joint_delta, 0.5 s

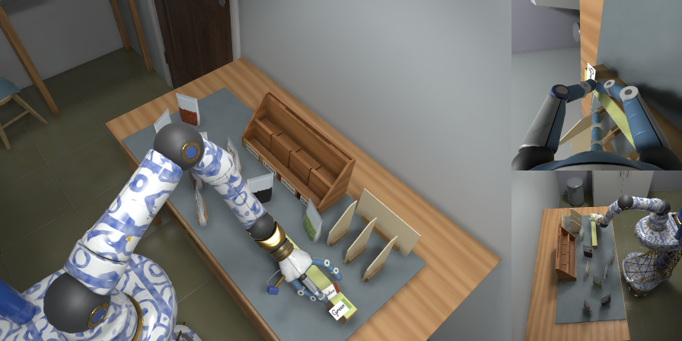R joints -16 61 -26 110 -81 35 12, 501 -255 81, 12 -83 -54, 43 54 -73, 40, tips 0 -9 146, 4 3 145, -61 35 147. Torso joints 565. Base. Camera 134 -408 1078, 41 45 -79, 74 -67 0

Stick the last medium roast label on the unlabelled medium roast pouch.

R498476497512505503483499t500505499i507499503m500500500
